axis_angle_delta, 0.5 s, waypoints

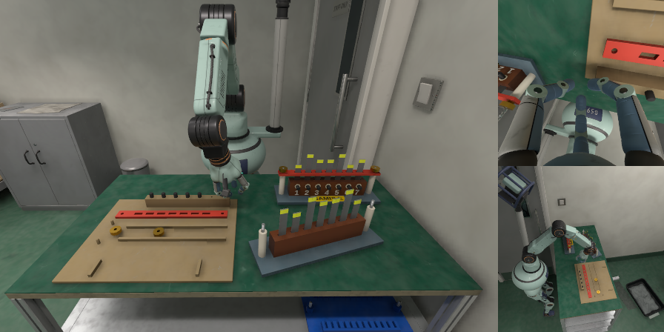R 426 28 83, -37 21 -91, -45 -89 -2, 24, tips 0 -20 147, 18 10 146, -17 10 146. Base. Camera 1039 66 493, -88 1 -47, 1 100 0

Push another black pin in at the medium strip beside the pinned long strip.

position: -1.1 -8.3 1.6; rotation: -0.42 0.90 0.07 20.9; gripper: 2.4; index: 0.0 0.0 0.0; middle: 0.0 0.0 0.0
